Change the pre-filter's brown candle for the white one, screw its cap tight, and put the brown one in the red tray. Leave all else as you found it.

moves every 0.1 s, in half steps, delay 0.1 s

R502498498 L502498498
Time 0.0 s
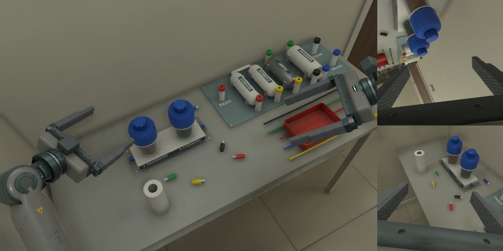C554 R552652358416555503511511599128e658684358 L439652362545540580424470558128e444674248

B500496494
B501487479
B501477463
B501472455
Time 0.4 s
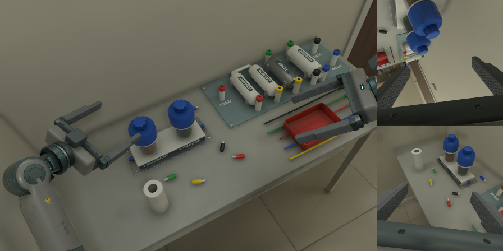C554 R562652362417555508517511598128e670684357 L450652373550539577427471562128e449674260

L512494505 B501474459
B501483474
hold
hold
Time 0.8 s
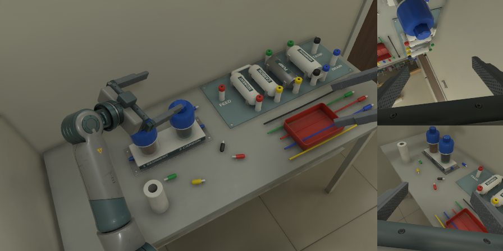C554 R583653370417554515525511596128e686684354 L472651389556540573433470568128e458674276

hold
hold
hold
hold
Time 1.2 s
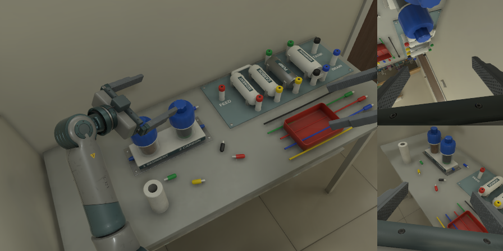C554 R580652368418555515525511596128e686684354 L469651388556540573433470568128e458674275

hold
hold
hold
hold
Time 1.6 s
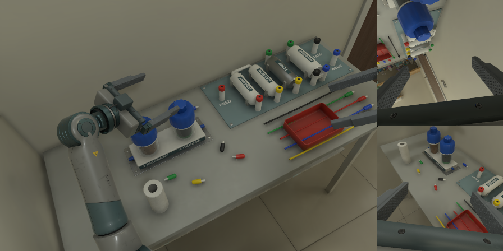C554 R580652369418555515525511596128e686684354 L469651388556540573433470568128e458674275

hold
R478500497500500498500 L498502496496504506500
R452504498500500496500 L494508496489506513500
R420508498500500492500 L486516493483512523500
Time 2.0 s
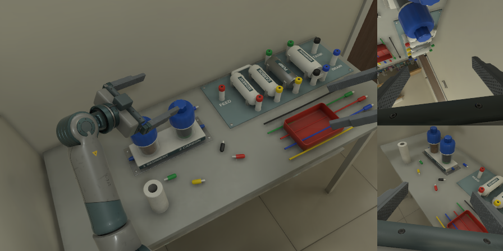C554 R577653369418555515525511596128e682683356 L469652388556543571435470570128e457672276

R398510497501502488500 L482524493479514529500
R384510494503502488500 L479524489474516533500
R378510494503502486500 L479524489472516535500
R376510494503502488500 L479522487472516537500
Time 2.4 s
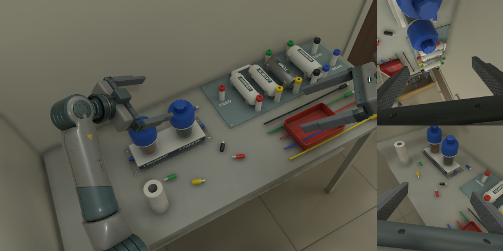C554 R558655368422561516526508596128e661681364 L465657387552562559447470579128e453662280

R376510496503502488500e361482521 L479522487472518537500
R376510494501502488500e365480513 L477522487474518537500
R376510496501502486500e369476507 L477520489474518537500e488426533
R376510494501500486500e382466506 L477520489472518537500e483418525
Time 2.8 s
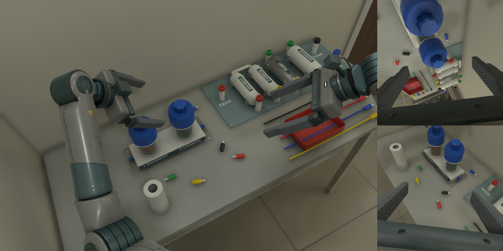C554 R537657368428567517528506596128e638678367 L461661385542580542462473589128e451651286

R376512494503500488500e401448517 L475520489472516537500e491414528
R376512496503502488500e407444513 L475520487472516535500e495420530
R380512498503502488500 L475518489474516535500e498422530
R382510498501502488500 L475516489474516537500e504426532
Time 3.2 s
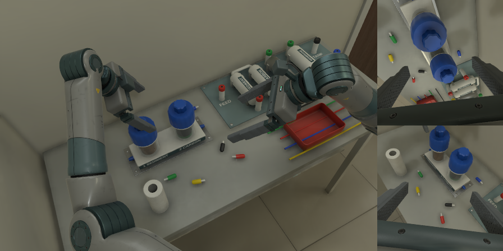C554 R515659367434573518529502596128e620669369 L457665384528593524476482596128e449637290

R390508496501502490500 L475516489474518537500e512432539
R410506495500502492500 L475514489474518535500e516436537
R434504497 L477514489476516533500e518444539
R464502498500500498500 L482510491481512527500e518456535
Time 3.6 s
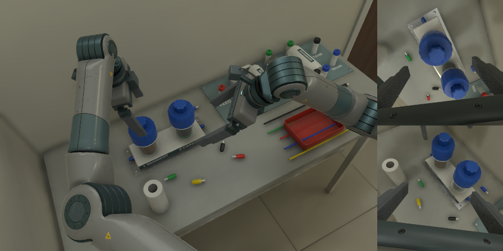C554 R498661367438576519530500596128e605662366 L452668382509599507489494599128e450626295

R486500499 L486506493485510521500e517468527
hold
L498498496496502506500
hold
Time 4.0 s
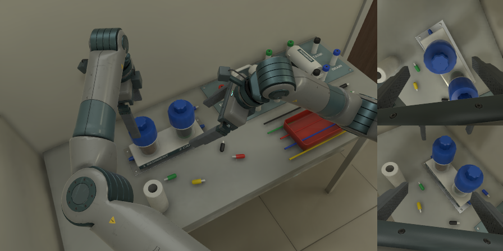C554 R496661367439577519529500596128e603662366 L450669381500600500494500600128e452621298

hold
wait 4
R504496498 L506496498
hold
L506496496
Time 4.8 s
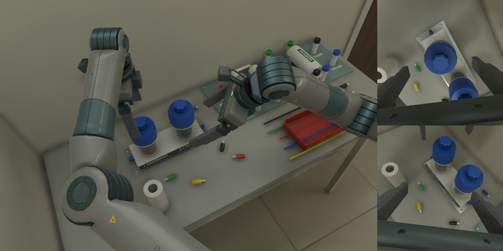C554 R496661367438577519529500596128e603662366 L450669381500600500493500600128e452621298

R504496498
hold
hold
hold
L504518500500508500484
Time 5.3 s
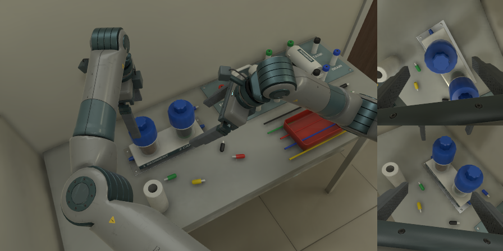C554 R496661367438577519529500596128e603662366 L450669381500600500493500600128e452621298

L504540502500516502500
L504564502500524502500
L502574500500530500500
L502572498500530500500
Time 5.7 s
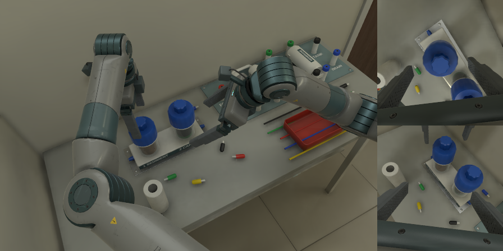C554 R496661367438577519529500596128e603662366 L450676382500600500503500600112e452626297

L502562498500526500500
L504550498
L504538498500508500500
L504524498
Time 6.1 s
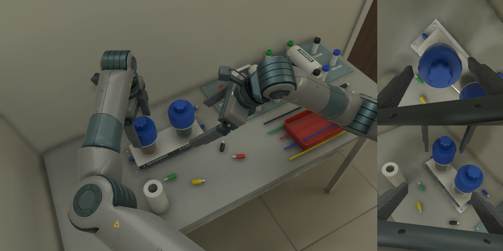C554 R496661367438577519529500596128e603662366 L450687382500600500517500599112e452630297

hold
hold
L502498498502500500460
L502498498502500500460
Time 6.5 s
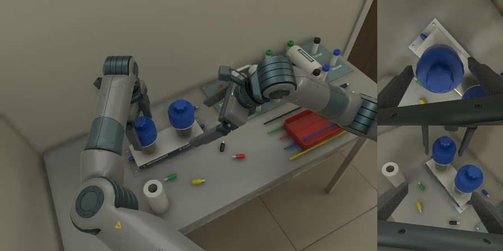C554 R496661367438577519529500596128e603662366 L450690381500600500517500598112e452631296

L502498498500500500460
L502496498500500500460
L502496498500492500490
L502496498500454500490
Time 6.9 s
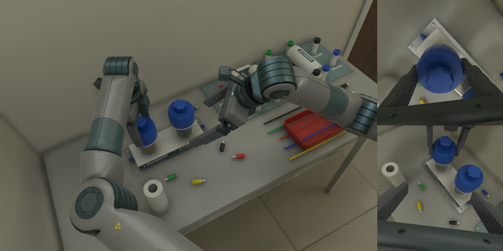C554 R496661367438577519529500596128e603662366 L450690381500600500517500598084e452631296

L502496498500408500490
L502496498500376500500
L502494498500362500500
L502494498500360500500
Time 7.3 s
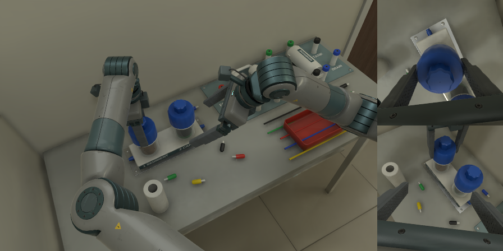C554 R496661367439577519529500596128e603662366 L450690382500600500466500594084e452632296

L502494498500358500500
L504494496500358500500
L504494496500358500500e512518509
L504492496500360500500
